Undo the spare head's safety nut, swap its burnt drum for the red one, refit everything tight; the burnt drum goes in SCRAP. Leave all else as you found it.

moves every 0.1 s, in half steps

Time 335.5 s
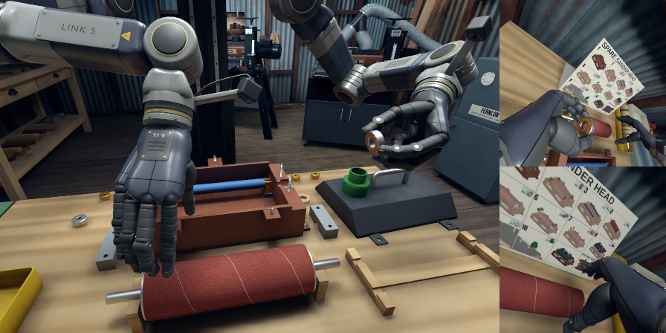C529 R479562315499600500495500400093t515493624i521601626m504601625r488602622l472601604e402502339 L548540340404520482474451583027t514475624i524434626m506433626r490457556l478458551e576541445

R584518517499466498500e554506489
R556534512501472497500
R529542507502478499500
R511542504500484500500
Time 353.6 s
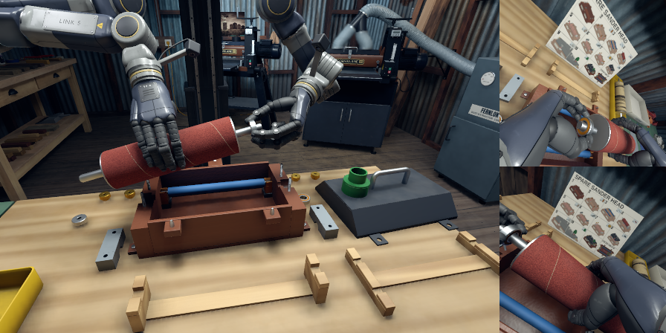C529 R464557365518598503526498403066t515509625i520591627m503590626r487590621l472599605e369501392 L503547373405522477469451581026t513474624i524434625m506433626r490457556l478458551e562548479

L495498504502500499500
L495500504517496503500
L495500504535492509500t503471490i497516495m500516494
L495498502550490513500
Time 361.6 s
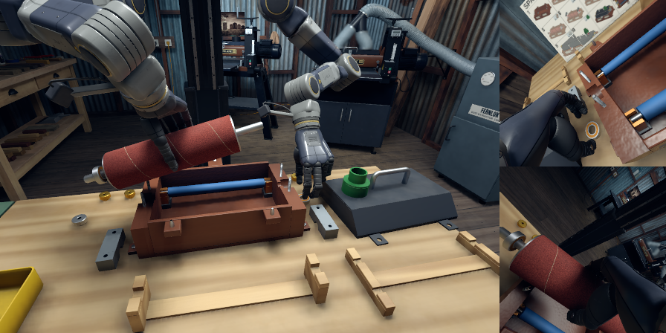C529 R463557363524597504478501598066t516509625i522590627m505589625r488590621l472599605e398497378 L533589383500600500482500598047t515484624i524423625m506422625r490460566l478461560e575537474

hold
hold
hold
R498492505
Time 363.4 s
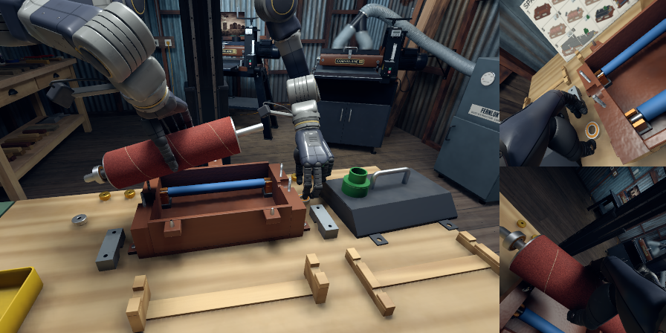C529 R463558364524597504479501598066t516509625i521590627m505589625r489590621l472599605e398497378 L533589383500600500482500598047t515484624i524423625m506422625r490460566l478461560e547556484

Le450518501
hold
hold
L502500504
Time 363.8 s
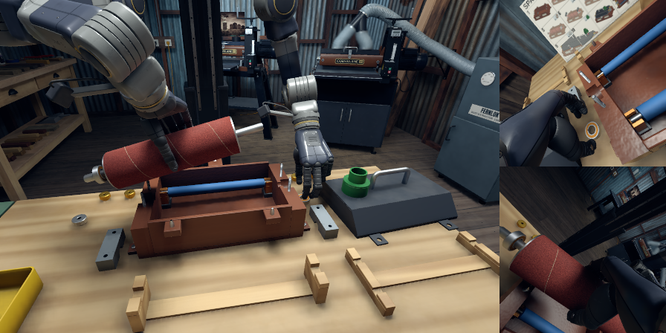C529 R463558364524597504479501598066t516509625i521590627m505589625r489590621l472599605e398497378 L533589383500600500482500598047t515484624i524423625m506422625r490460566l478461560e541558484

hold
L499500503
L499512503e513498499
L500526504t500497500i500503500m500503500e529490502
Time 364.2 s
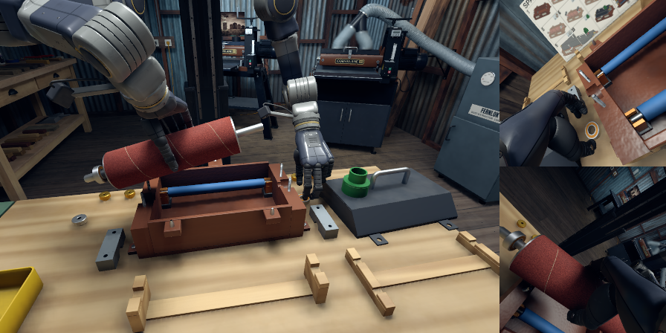C529 R463558364524597504479501598066t516509625i521590627m505589625r489590621l472599605e398497378 L533591383500600500482500598047t515484624i524423625m506422625r490460566l478461560e542558485

L502530504t500488500i500511500m500511500e536486501
L502530504500498500500i500512500m500512500e534484498
L499520503t500489500i500511500m500511500e523490496
Lt500496499i500501499m500501499l501500499e507498497
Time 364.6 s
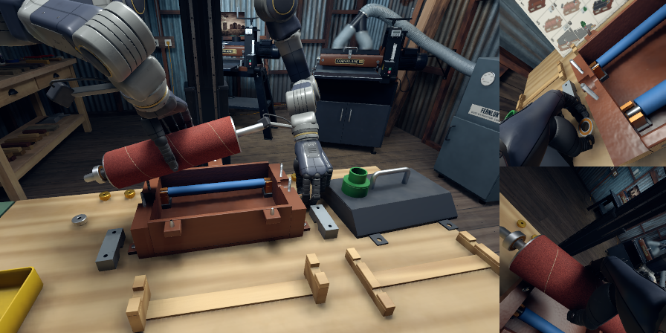C529 R463558364524597504479501598066t516509625i521590627m505589625r489590621l472599605e398497378 L534596383500600500481500598029t515477625i524433626m506432626r490460566l478461560e549555485

Lt501493498i499501499r500500498l501500498
Lt501487497i499506499m500505498r500500497l500500497
Li499508499m500507499
Lt502487497m500508498r500500497l500500498
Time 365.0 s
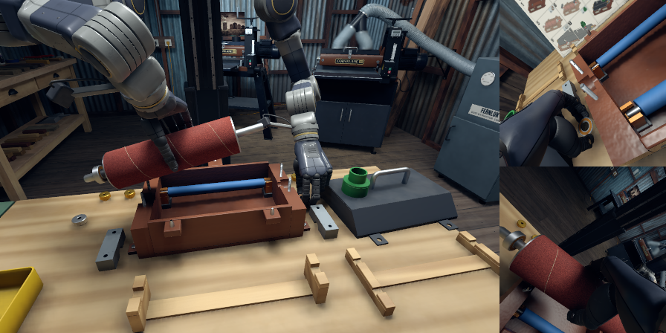C529 R463558364524597504479501598066t516509625i521590627m505589625r489590621l472599605e398497378 L534596383500600500481500598028t515475624i524433626m507432625r490460563l478461557e549555485

Lt502485497i499508498r500499498l500499498
Lt502484497i499508498m499508498
Lt502483496i499509498r500499498
Lt502482495m499509497l500500499
L500500504t502481495i498510498
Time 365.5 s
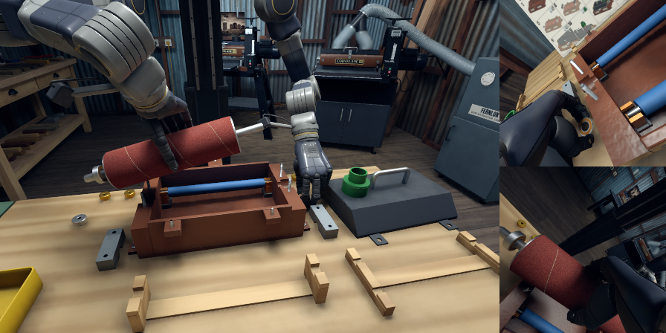C529 R463558364524597504479501598066t516509625i521590627m505589625r489590621l472599605e398497378 L534596383500600500481500598028t515475624i524433626m506432626r490459560l478460555e549555485

L500486504t502480494i498511497m500510496l501500499e511496495
L502466504499500503500t502479494r499499499e526490488
L502442504497496512500t502478493i498512496m500511496l500500499e522490490
L504424505495490524500t502476493r500499499
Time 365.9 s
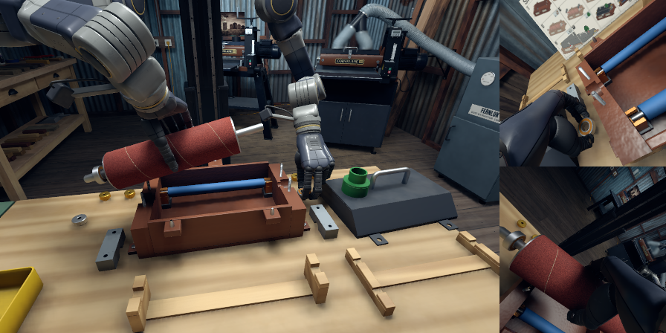C529 R463558364524597504479501598066t516509625i521590627m505589625r489590621l472599605e398497378 L534590383496600499480500598027t515475624i524433626m506433625r490458559l479460554e553553484

L504418505496486535500
L506422504496484544500t503474492i498513496m500512495r500500499l500499499
L506428504495482548500
L506432504498482549500t503472491i498514496m500513495r500500498e484510490
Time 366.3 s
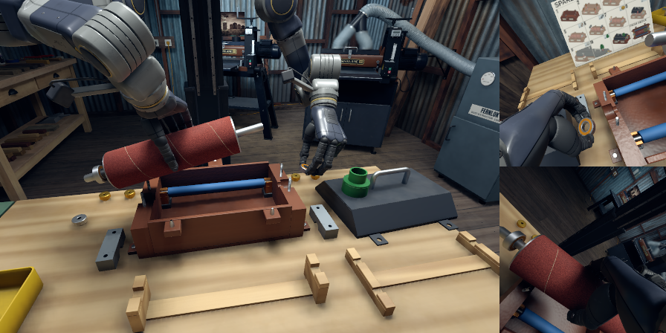C529 R463558364524597504479501598066t516509625i521590627m505589625r489590621l472599605e398497378 L534573383466594494469495595027t515475624i523433625m506433625r490458558l478459553e552554484

L503436503501484550500t503471490i498515495l501500499e489508481
L500440500502484549500
L497442497502484549500t503469489i498516495m500514495
L491446495502486549500
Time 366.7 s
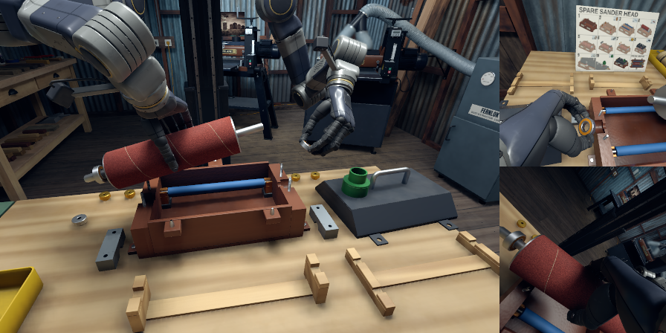C529 R463558364524597504479501598066t516509625i521590627m505589625r489590621l472599605e398497378 L533558382435575488462481590027t515475624i524433625m506433625r490458557l479459552e551555481

L488450492505488550500t503468488m499515494r499499499l500499499
L484454490507490550500
L477456484507490550500e511496482
L467460480507492550500
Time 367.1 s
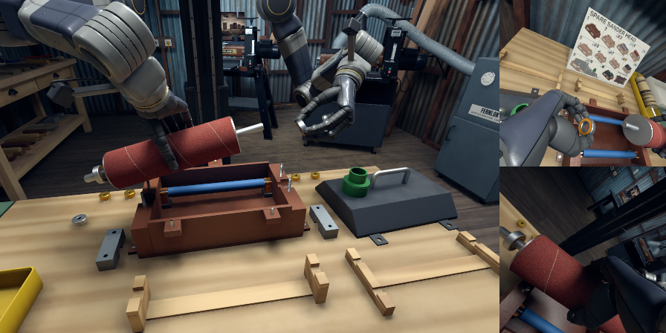C529 R463558364524597504479501598066t516509625i521590627m505589625r489590621l472599605e398497378 L529547379413546484465462586027t515474624i524433625m505433625r490457556l478458551e553554477

L452474480505494541500
L439490481505496531500
L443498486503498516500
L455504494
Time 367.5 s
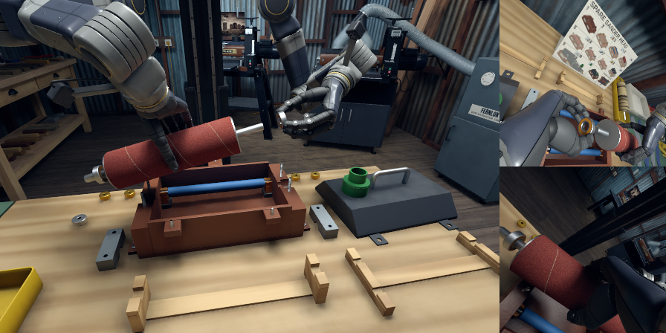C529 R463558364524597504479501598066t516509625i521590627m505589625r489590621l472599605e398497378 L517543374405525483473451583027t515474624i524433625m505433625r490457556l478458551e548557474

L476504500
L493502503
hold
hold
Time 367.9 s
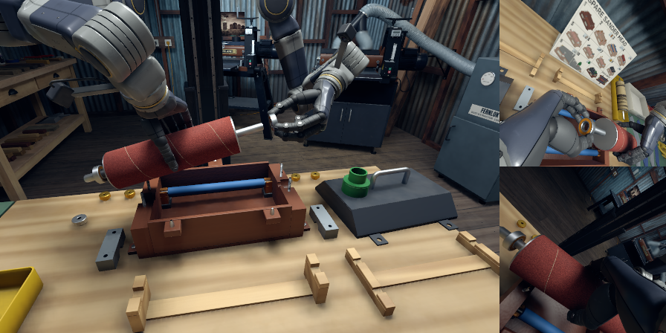C529 R463558364524597504479501598066t516509625i521590627m505589625r489590621l472599605e398497378 L514544374405525483473451583027t515474624i524433625m505433625r490457556l478458551e546558474

hold
L499498503
L496498502
L489500500501500502500
L484502498
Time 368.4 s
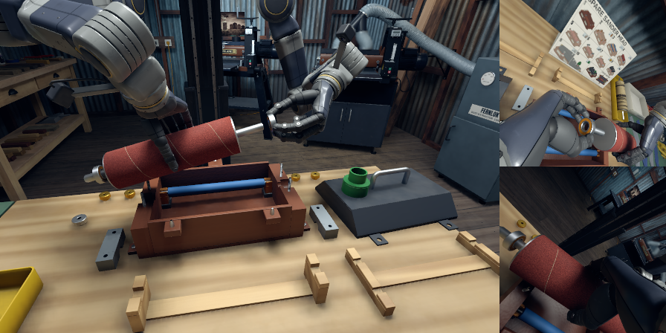C529 R463558364524597504479501598066t516509625i521590627m505589625r489590621l472599605e398497378 L513544373404524483473451583027t515474624i524433625m505433625r490457556l478458551e546558473

L482504499
L487502501
L495500502498500501500
Le507496501
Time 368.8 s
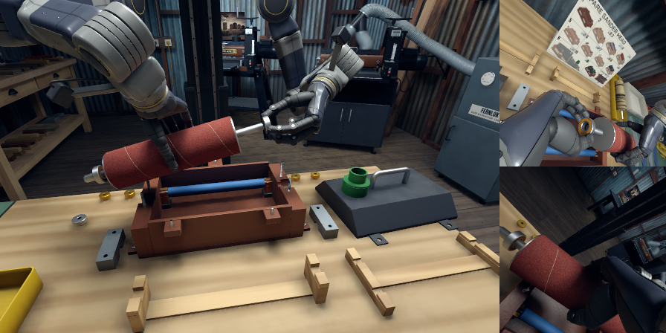C529 R463558364524597504479501598066t516509625i521590627m505589625r489590621l472599605e398497378 L511545373404523483473451583027t515474624i524433625m505433625r490457556l478458551e545558473

L500498504
hold
hold
hold
L495500504
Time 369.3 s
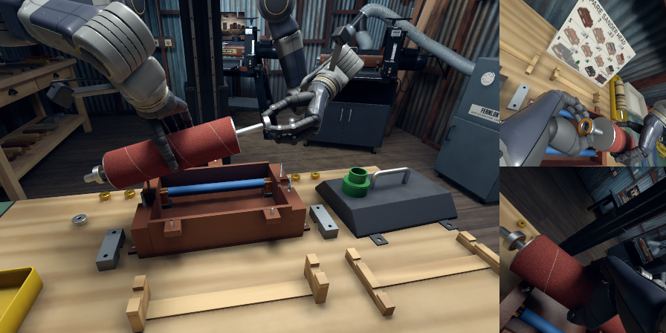C529 R463558364524597504479501598066t516509625i521590627m505589625r489590621l472599605e398497378 L511545373404523483473451583027t515474624i524433625m505433625r490457556l478458551e545558473

L493500503
Rt499550484m500480497r500491500 L490500502
L488500503504500498500
L493500503516496502500
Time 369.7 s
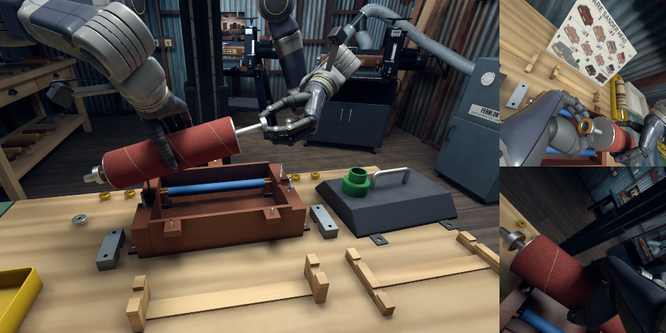C529 R462558364524597504479501598066t516509625i521590627m505590625r488590621l472599605e398497378 L509545373404524483473449581026t514474624i524433625m505433625r490457556l478458551e545558473

L495500504533492505500
L497498503547488507500
L497498503555486510500
L496498502560486510500e562460443
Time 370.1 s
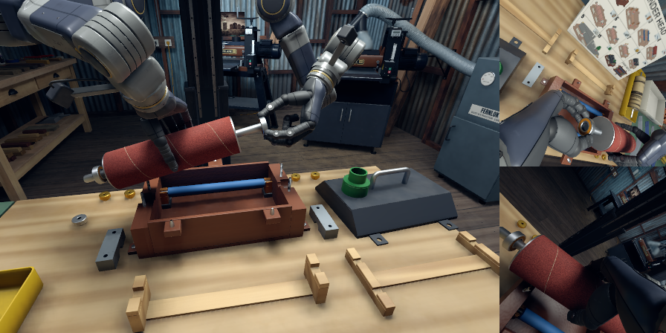C529 R463558364524597504479501598066t516509625i521590627m505590625r488590621l472599605e398497378 L509545373404524483470422555026t513474624i524433625m505432625r490457556l478458551e556553466

L495498502560486510500t505469489i498517495
L495498504560484510500
L495498504560484512500e535458441
R500490504500500500500 L495498502560486512500
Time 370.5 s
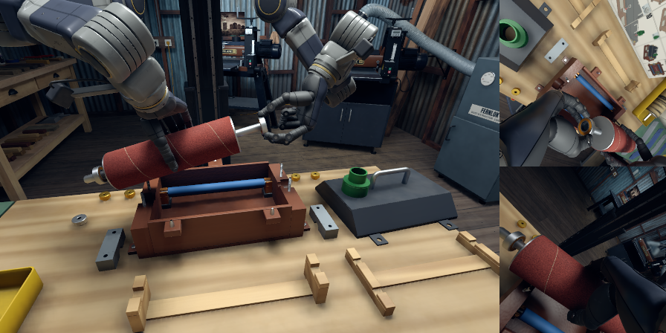C529 R463558364524597504478501598066t516509625i521590627m505590625r488590621l472599605e398497378 L509545373404524483474404511026t513474624i525434626m506432625r490457556l478458551e565544454

L496498502560486510500
L497500503561486510500
L495500504562486511500t509469488m500517493e516460453
L495498504560486512500e529444458
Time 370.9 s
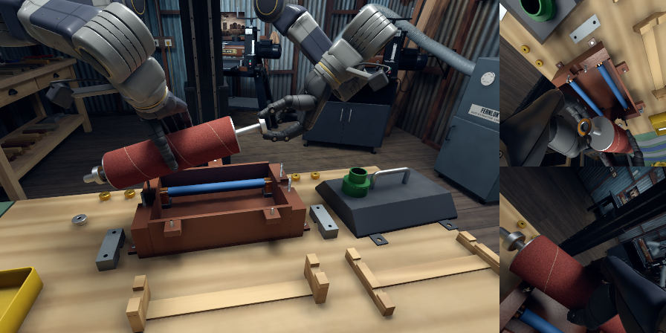C529 R463558364524597505478501598066t516509625i521590627m505590625r488590621l472599605e398497378 L508545373404524484483408465026t511474624i525434625m506432625r490457556l478458551e569537443

L495498504558486511500e534436463
L497498503551486510500t510469488i496516494e523448468
L497500503541490508500e510464474
L496500502524494505500
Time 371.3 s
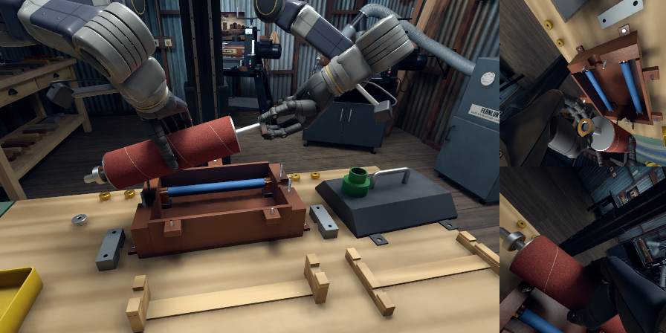C529 R463558364524597505478501598066t516509625i521590627m505590625r488590621l472599605e398497378 L508545373404524484493425434027t513474624i524434625m507432625r490457556l478458551e574526437

L496498502
hold
hold
L495498504483504497500
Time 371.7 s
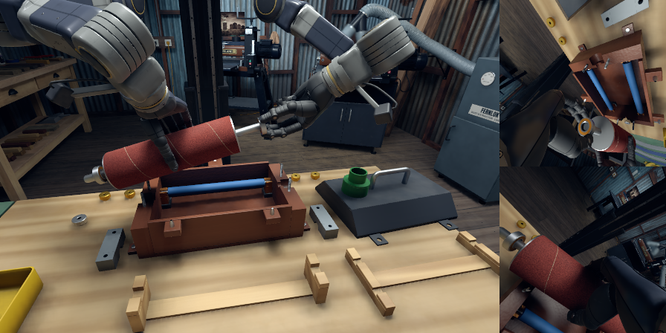C529 R463558364524597505478501598066t516509625i521590627m505590625r488590621l472599605e398497378 L508545372404524483493425434027t514474624i523433625m507432625r490457556l478458551e574525437

L495500502464510494500
L495500502451512494500e508508523
L495498502443514491500i498518494m499515494
L495498502438516489500t501469489m500513495
